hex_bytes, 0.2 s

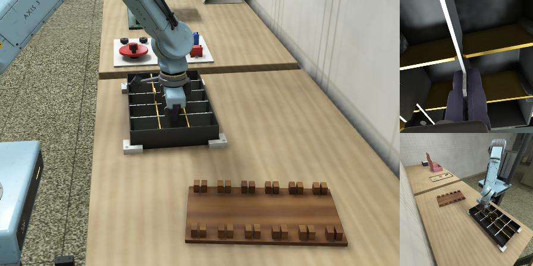R -62 583 1121, 0 100 0, 15 0 -99, 2. Base. Camera 635, 0 49 87, 100 -1 0

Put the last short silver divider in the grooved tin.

800800800800800800BF4800800800
